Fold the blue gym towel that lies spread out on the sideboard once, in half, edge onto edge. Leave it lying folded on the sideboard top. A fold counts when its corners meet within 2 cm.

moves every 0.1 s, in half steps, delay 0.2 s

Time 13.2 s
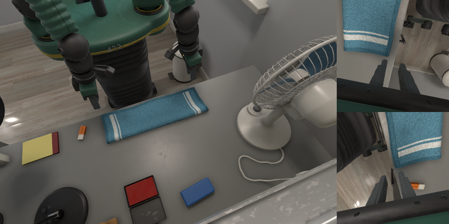C561 R424635337484599494533500406028e409502376 L522635372516599505467500594028e482503401

R500478498
hold
L500498502
L500496502
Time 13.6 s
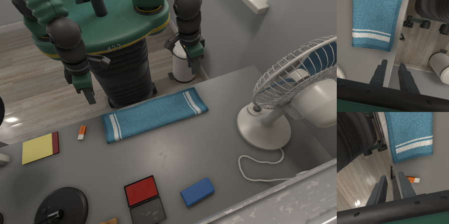C561 R424629337484599494533500406028e405500379 L522629371516599506467500594028e481500406

R498496502
hold
hold
hold
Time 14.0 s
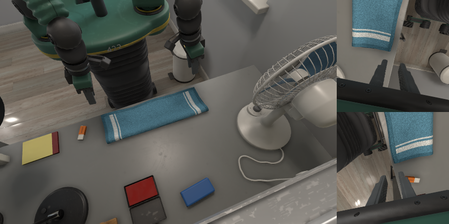C561 R424629337484598494533500406028e405500379 L522629371516599506467500594028e481500406

hold
hold
hold
hold
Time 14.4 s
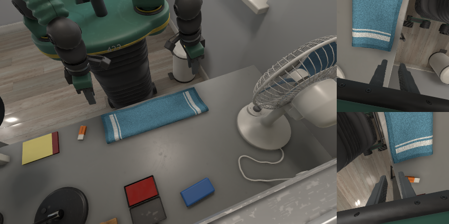C561 R424629337484598494533500406028e405500379 L522629371516599506467500594028e481500406

hold
hold
hold
hold
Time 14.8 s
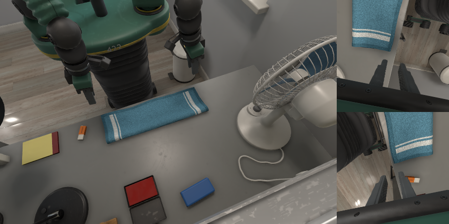C561 R424629337484598494533500406028e405500379 L522629371516599506467500594028e481500406

done
